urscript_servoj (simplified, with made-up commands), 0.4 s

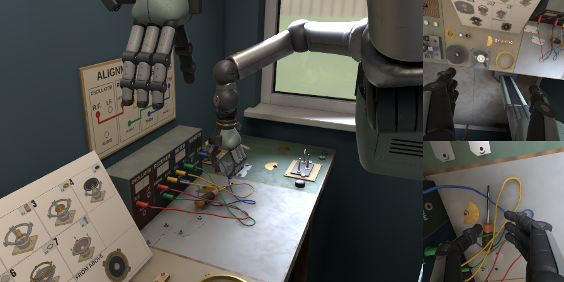R joints 89 49 -108 102 -71 -5 -30, 499 -276 90, 0 0 -100, -99 13 0, 40, tips 0 -29 145, 23 28 146, 0 28 146, -23 28 146. L joints -10 142 40 118 -78 54 -122, 402 272 494, 0 0 -100, 0 -100 0, 126, tips 0 76 145, 23 -74 147, 0 -74 147, -23 -74 147. Torso joints 843. Base. Camera 139 767 622, 34 -87 -37, -93 -36 0
right: servoj([1.5521, 0.8523, -1.8899, 1.7836, -1.2454, -0.0793, -0.5199])
right: rq_move(175)
right: set_thumb([0.000, -0.029, 0.145])
right: set_index([0.023, 0.028, 0.146])
right: set_middle([0.000, 0.028, 0.146])
right: set_ring([-0.023, 0.028, 0.146])
left: servoj([-0.1721, 2.4703, 0.7034, 2.0563, -1.3557, 0.9372, -2.1272])
left: rq_move(0)
left: set_thumb([0.000, 0.076, 0.145])
left: set_index([0.023, -0.074, 0.147])
left: set_middle([0.000, -0.074, 0.147])
left: set_ring([-0.023, -0.074, 0.147])
set_torso([0.843])
set_base([0.000, 0.000, 0.0000])

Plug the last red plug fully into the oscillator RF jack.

right: servoj([1.6187, 0.8468, -1.8968, 1.8845, -1.2671, -0.0599, 0.0069])
right: rq_move(174)
right: set_thumb([0.000, -0.030, 0.145])
right: set_middle([0.000, 0.029, 0.146])
left: servoj([-0.1720, 2.4722, 0.7030, 2.0532, -1.3568, 0.9388, -2.1299])
set_torso([0.842])
set_base([0.000, 0.000, 0.0001])
